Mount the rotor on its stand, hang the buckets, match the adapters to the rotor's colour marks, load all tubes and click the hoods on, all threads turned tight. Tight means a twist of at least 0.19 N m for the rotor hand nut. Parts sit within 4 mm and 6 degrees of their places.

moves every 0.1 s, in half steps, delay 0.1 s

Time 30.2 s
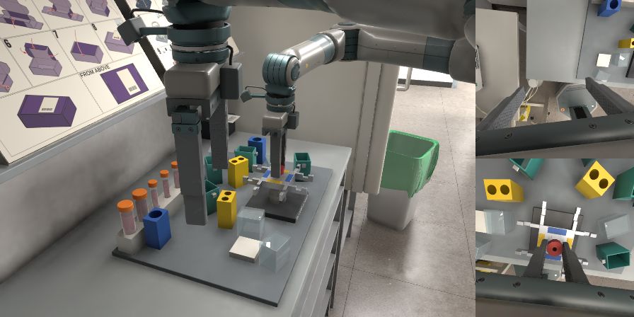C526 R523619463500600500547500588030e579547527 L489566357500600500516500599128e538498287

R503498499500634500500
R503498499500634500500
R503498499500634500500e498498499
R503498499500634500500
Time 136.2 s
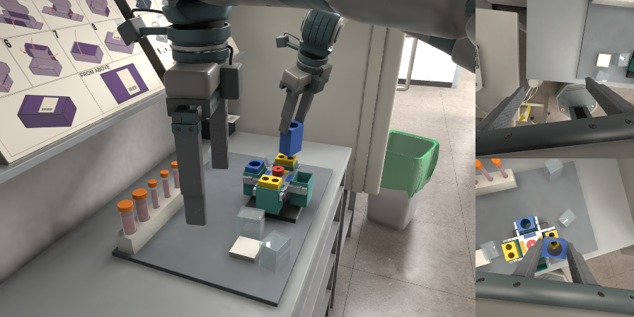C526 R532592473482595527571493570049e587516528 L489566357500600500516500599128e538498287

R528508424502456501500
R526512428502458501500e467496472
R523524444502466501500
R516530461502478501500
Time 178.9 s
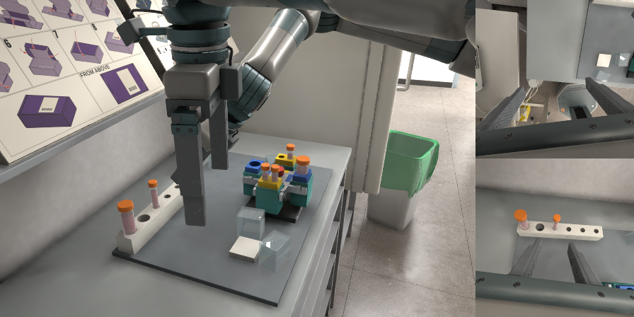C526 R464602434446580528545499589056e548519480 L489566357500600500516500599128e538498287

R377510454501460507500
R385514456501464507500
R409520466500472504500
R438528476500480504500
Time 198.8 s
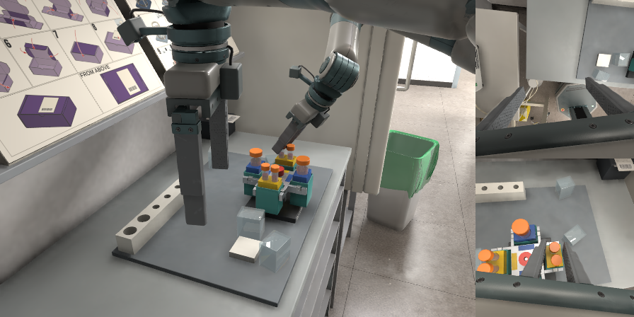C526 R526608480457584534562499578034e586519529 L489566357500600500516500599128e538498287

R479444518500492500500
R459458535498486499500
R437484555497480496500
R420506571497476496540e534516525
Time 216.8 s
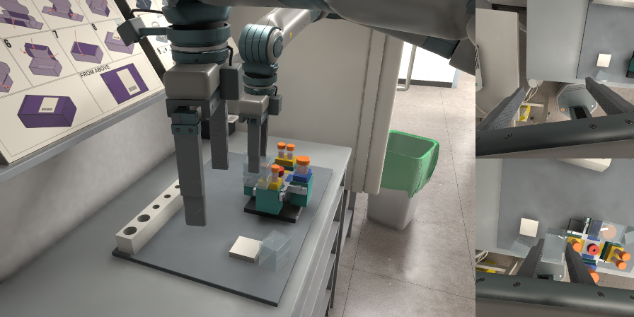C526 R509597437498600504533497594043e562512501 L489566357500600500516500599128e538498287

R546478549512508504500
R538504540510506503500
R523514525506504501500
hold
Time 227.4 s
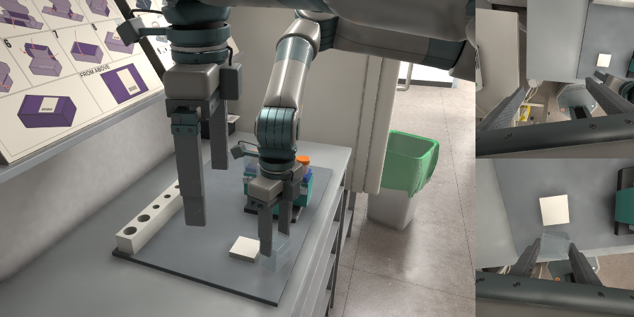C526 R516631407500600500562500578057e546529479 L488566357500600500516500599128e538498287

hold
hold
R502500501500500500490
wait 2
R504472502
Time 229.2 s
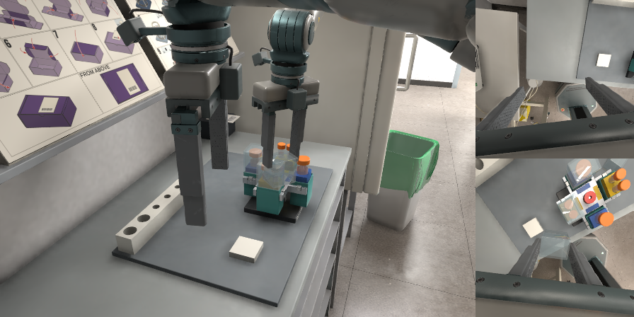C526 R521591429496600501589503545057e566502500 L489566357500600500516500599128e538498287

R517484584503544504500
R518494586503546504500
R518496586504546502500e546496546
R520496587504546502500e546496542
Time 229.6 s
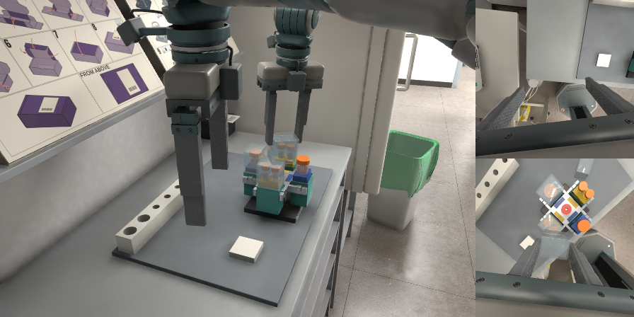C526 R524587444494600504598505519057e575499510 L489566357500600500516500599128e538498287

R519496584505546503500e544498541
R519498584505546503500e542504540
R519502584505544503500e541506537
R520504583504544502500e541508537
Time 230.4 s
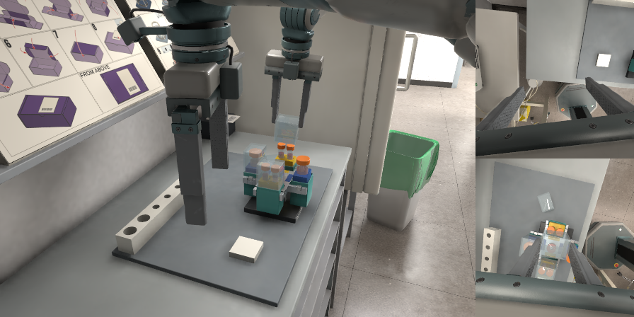C526 R530589474496599511594508466057e592501525 L489566357500600500516500599128e538498287

hold
hold
hold
hold
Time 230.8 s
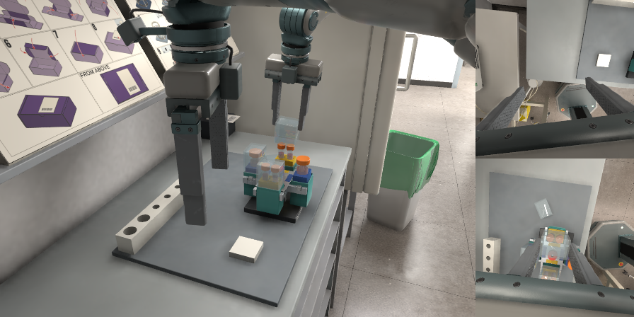C526 R530591477497599512592508461057e593502526 L488566357500600500516500599128e538498287

hold
hold
R502498496
hold
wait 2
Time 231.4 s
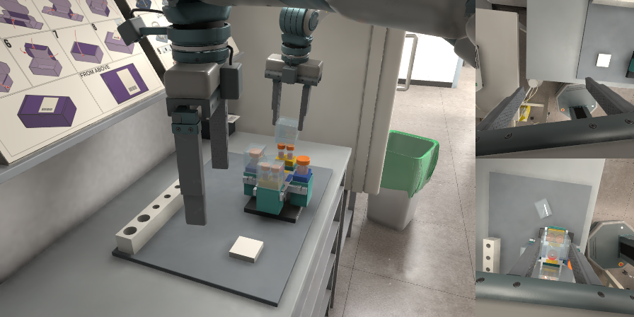C526 R530591477497599512592508461057e592502526 L489566357500600500516500599128e538498287

hold
R503500499502500501500
R502504501
R503512499
R503520499e488526505
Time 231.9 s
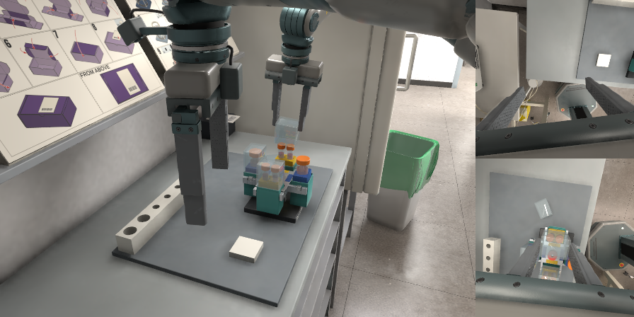C526 R530592477496599513592508461057e592502526 L489566357500600500516500599128e538498287

R501532498e485540510
R501542498
R504542497
R505534496
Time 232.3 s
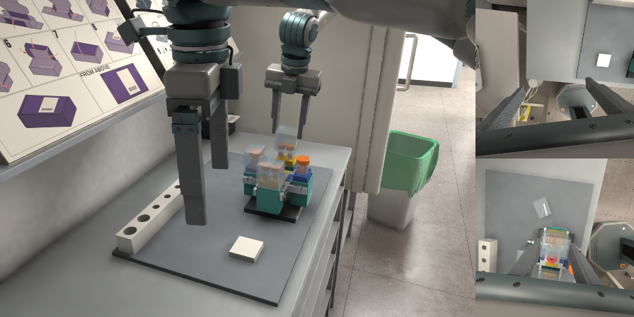C526 R530598477496599513592508461057e590507527 L489566357500600500516500599128e538498287

R505524496
R504516497
R499508502
R495504509
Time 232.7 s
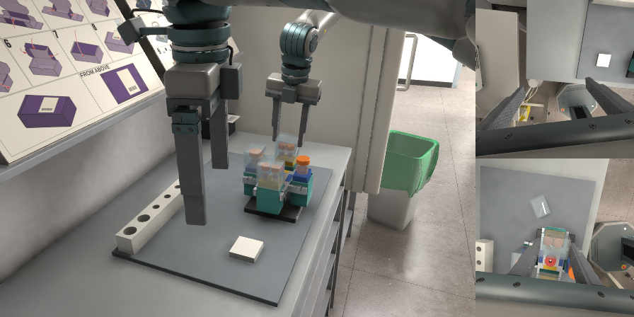C526 R531603476496599513592508461057e589510527 L489566357500600500516500599128e538498287

R497504510496500500500
R499506506491500500500
R502510505483500498500
R503510504479500496500
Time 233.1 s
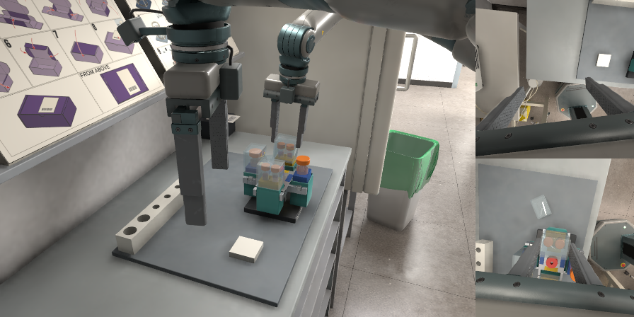C526 R530604478497600509592507461057e590512529 L489566357500600500516500599128e538498287

R504508502482500495500
hold
hold
hold
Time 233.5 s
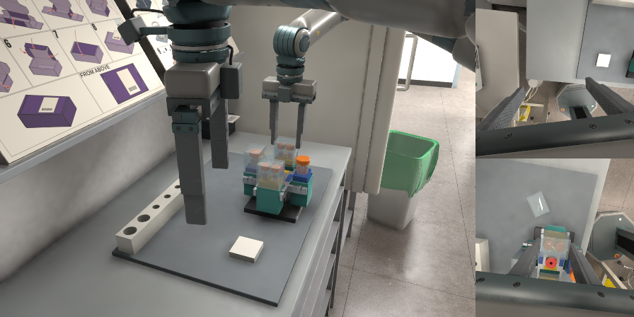C526 R530606478499600500592501460057e593516532 L489566357500600500516500599128e538498287

hold
hold
R503502499
R503508499
R503520499
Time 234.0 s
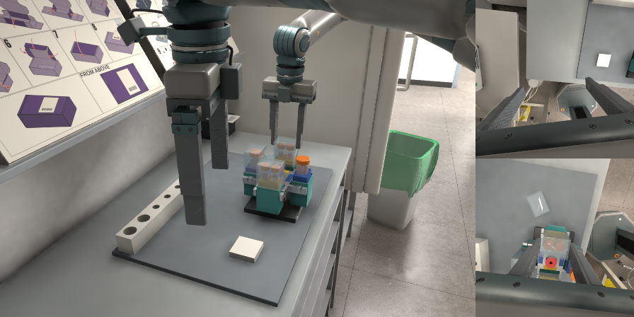C526 R530606478499600500592501461057e593516532 L489566357500600500516500599128e538498287

R503528499
R503536499
R503544499
R503544499
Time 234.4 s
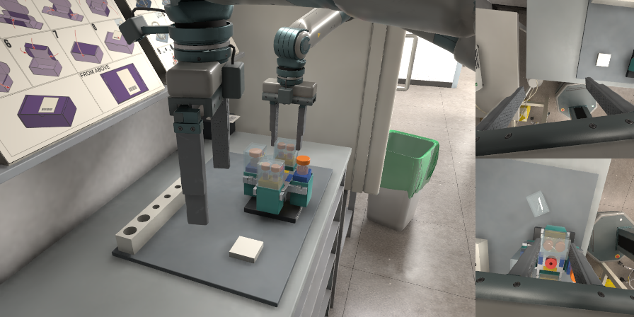C526 R530607478499600500592501461057e593517532 L489566357500600500516500599128e538498287

R503542499
R504530500
R504514502e500502500
R504500500e501494498
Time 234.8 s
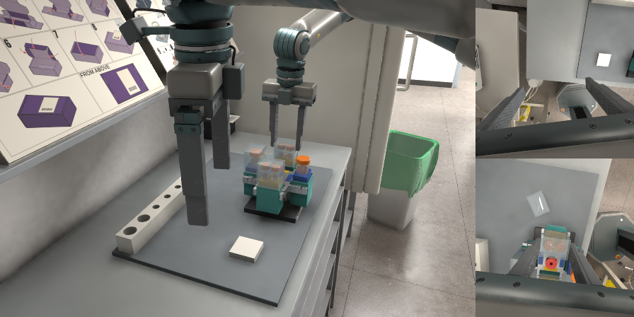C526 R530607478499600501592502461057e592517532 L489566357500600500516500599128e538498288

R504490500
R504488500
R505488498
hold
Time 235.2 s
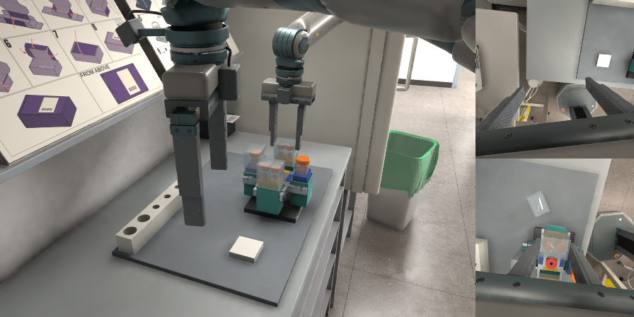C526 R530607478499600500592500461057e593516532 L488566357500600500516500599128e538498287

R504492497
hold
hold
R501502498
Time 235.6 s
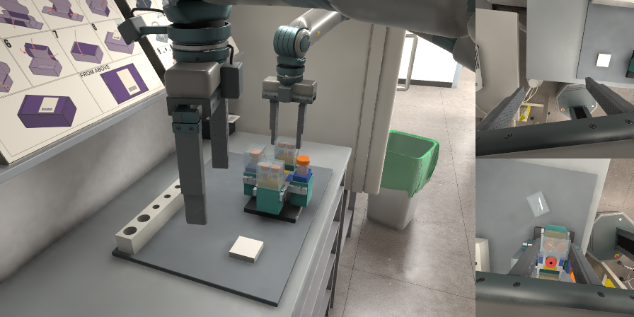C526 R530606478499600500592501461057e593515532 L489566357500600500516500599128e538498287

R503508499
hold
hold
hold
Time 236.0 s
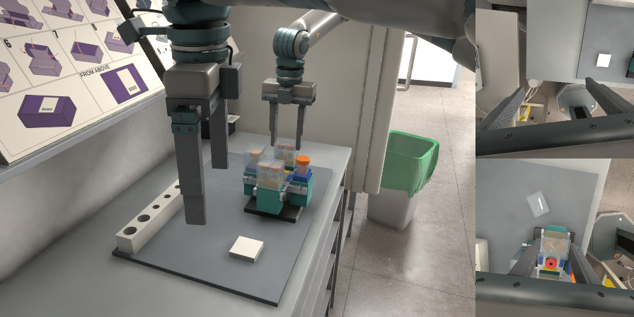C526 R530607478499600500592501461057e593516532 L489566357500600500516500599128e538498287

hold
R503500499500500500514
hold
hold
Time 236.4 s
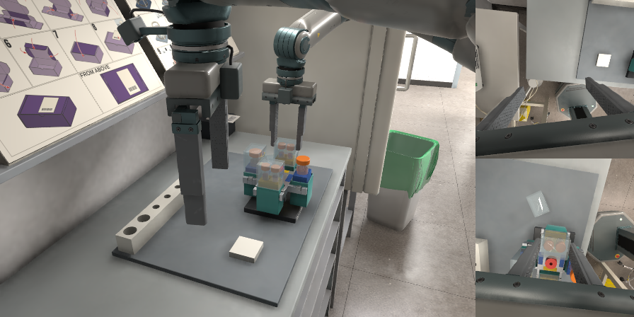C526 R530607478499600500592501461070e593516532 L489566357500600500516500599128e538498287

hold
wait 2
R501476498500498500500
R501456503500496500500
R497450514500490500500
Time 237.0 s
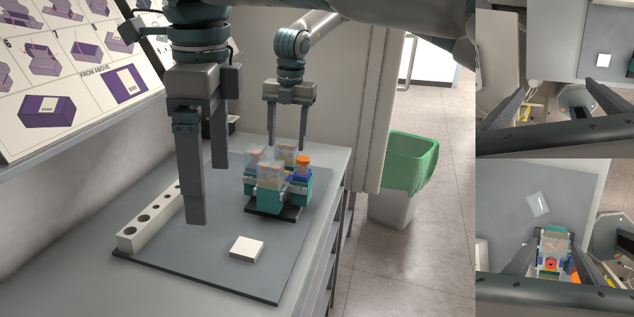C526 R530606478499600500592501461071e593516532 L489566357500600500516500599128e538498287

R496460529500482500500
R491478543500472500500
R490496553501464498495
R488520557503462499500e508520511
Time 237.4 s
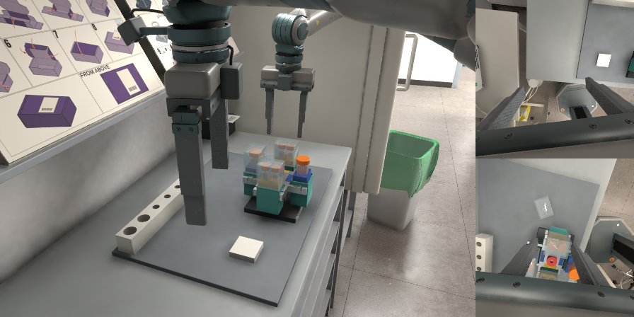C526 R529599483499600499595501470071e597515534 L489566357500600500516500599128e538498287

R486540556502464501500e503524508
R488558553502466501500
R490568549500468500500
R490574545502472501500
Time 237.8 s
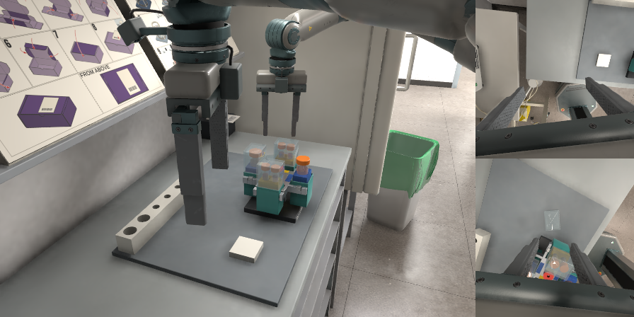C526 R526605493499600500600501493066e599519536 L489566357500600500516500599128e538498287

R492572541502474501500
R494564529502480501500
R498552517500488500500
R499530506
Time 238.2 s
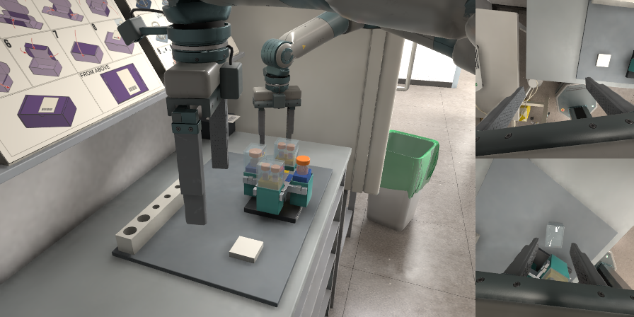C526 R525618501500600500600500509066e598526538 L489566357500600500516500599128e538498287

R502512501
hold
hold
R503516499502500501500
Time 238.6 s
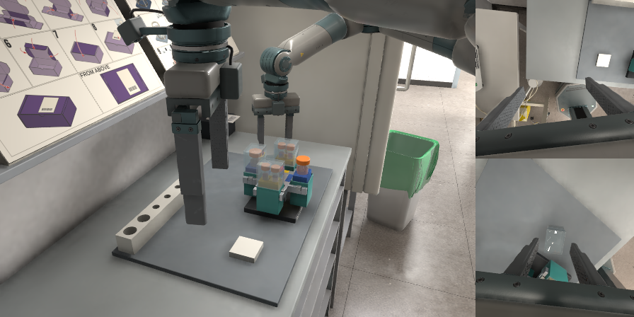C526 R524623502500600499599500511066e598528538 L489566357500600500516500599128e538498287

R501534498e483512493
R501546498e480514492
R501544498
R501528498
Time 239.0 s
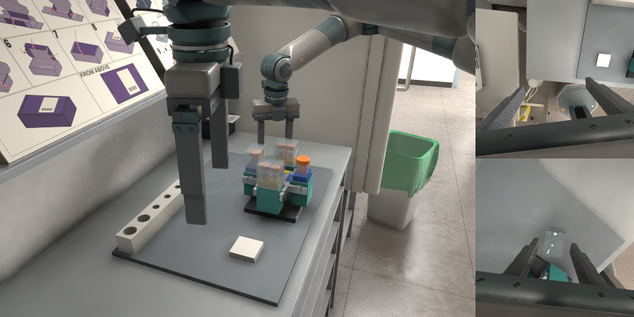C526 R524628502500600500599500511066e596530537 L489566357500600500516500599128e538498287

hold
hold
R504498497500498500486
hold
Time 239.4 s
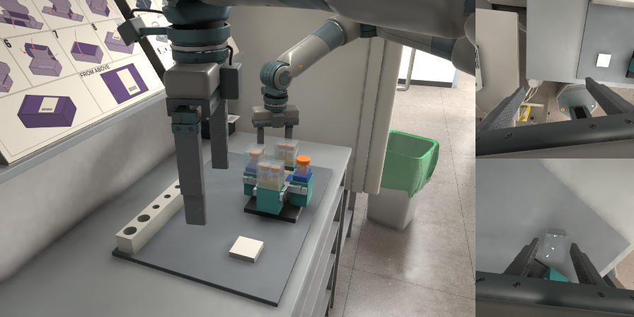C526 R524632502499600500599501511066e596531537 L489566357500600500516500599128e538498287

hold
hold
R501498498500500500484
hold
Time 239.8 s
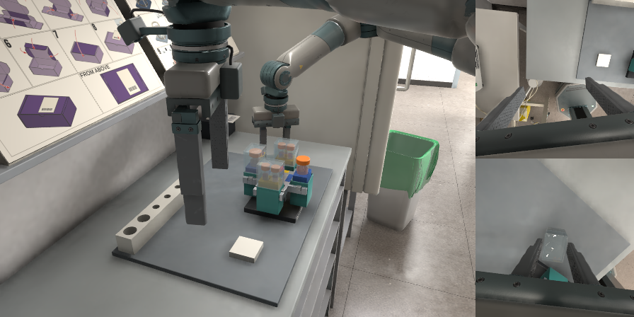C526 R524632502500600500599500512052e596531537 L489566357500600500516500599128e538498287

R503498499
hold
hold
R503498499500500500490
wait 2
R502472496
R503444495502502501500
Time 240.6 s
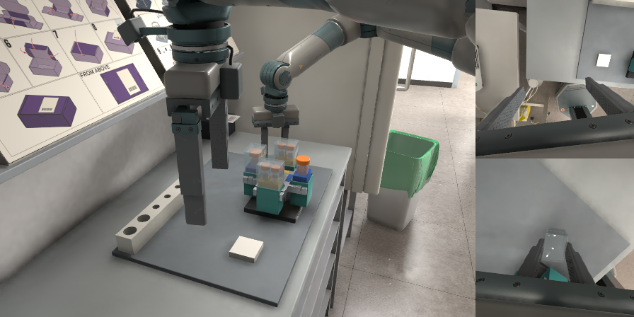C526 R524632502500600500599500512043e596531537 L489566357500600500516500599128e538498287

R503412490502504501500
R507392486501506498500
R508378480501506498500e506448492
R508376477501506498500e504444488
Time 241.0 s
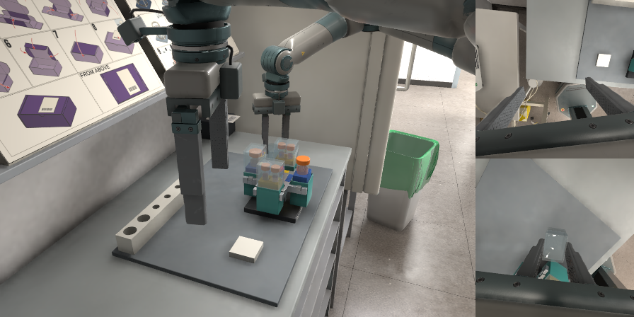C526 R525619501499600500599501510043e598526538 L489566357500600500516500599128e538498287

R508376477503506499500e501442485
R509382473501508498500e499446484
R513400462504512497500
R517426446504516497500
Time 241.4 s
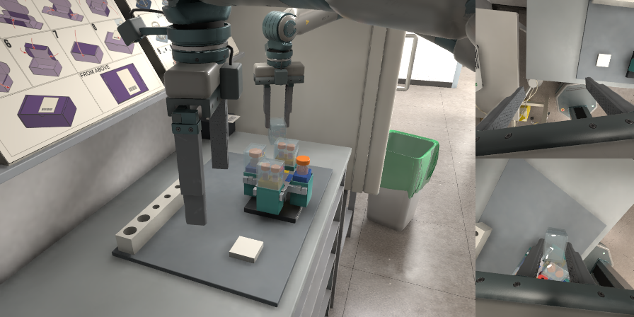C526 R526597497500600501600500506043e600516536 L489566357500600500516500599128e538498287

R523456422505524496500
R530478400505532494500
R535492385505538494500e444460448
R536498379505538494500e438460441
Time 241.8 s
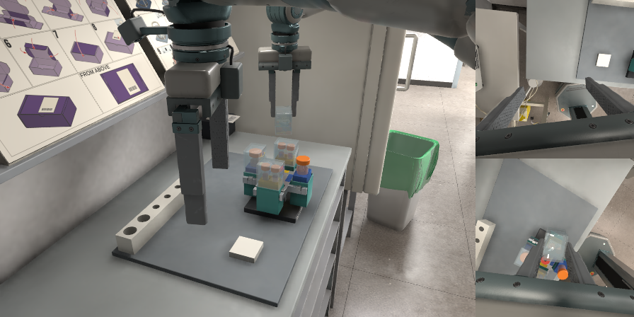C526 R529587484503600504600498492043e596509531 L489566357500600500516500599128e538498287

R537502382504538493500e439462436
R535506390504536493500e439472439
R528518416503528495500e449484451
R519526442502520496500
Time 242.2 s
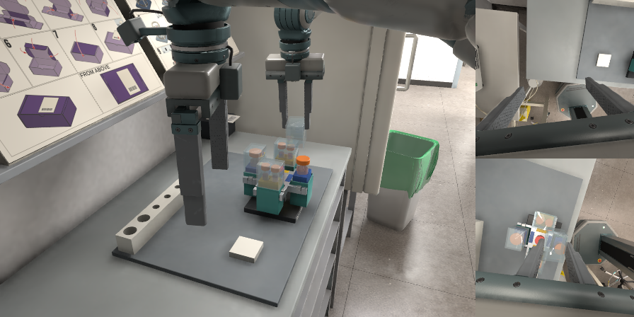C526 R535588464508599507595494469043e586502521 L489566357500600500516500599128e538498287

R510522472
R506510488498504499500
R504502497
hold
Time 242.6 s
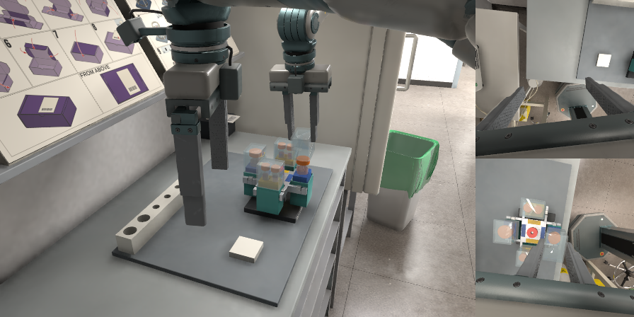C526 R537592456510599507592493461043e581501516 L488566357500600500516500599128e538498287

hold
R502508501
R502520501
R503536499
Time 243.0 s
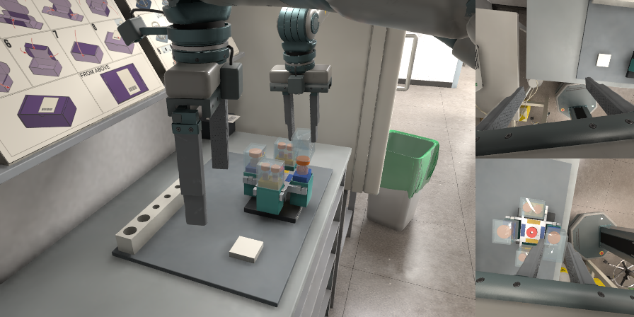C526 R537592456511599506592493461043e581501516 L489566357500600500516500599128e538498287

R501542498
R499542497
R499534497
R499524497
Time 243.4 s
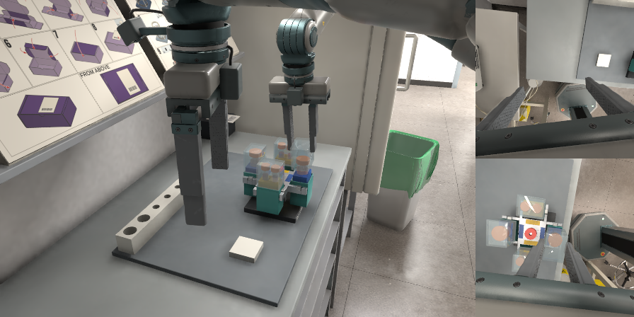C526 R537599456511599506592493461043e578505516 L489566357500600500516500599128e538498287

R503516499
R508508502
R513504505e504498502
R513504505498500504500
